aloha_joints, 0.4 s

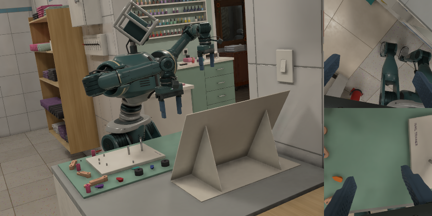R joints 98 60 -87 106 -83 99 -111, 439 -285 166, 0 1 -100, -37 -93 -1, 68. L joints -9 121 37 124 -51 92 -133, 307 281 278, 0 0 -100, 0 -100 0, 110. Torso joints 384. Base. Camera 1290 -1471 529, -59 78 -22, 81 58 -11
[-0.156, 2.104, 0.640, 2.161, -0.887, 1.608, -2.320, 1.00, 1.716, 1.046, -1.512, 1.847, -1.446, 1.723, -1.944, 0.62, 0.384, 0.000, 0.000, 0.000]

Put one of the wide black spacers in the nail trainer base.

[-0.157, 2.106, 0.640, 2.161, -0.887, 1.608, -2.320, 1.00, 1.627, 1.229, -1.525, 1.702, -1.537, 1.664, -2.119, 0.44, 0.384, 0.000, 0.000, 0.000]
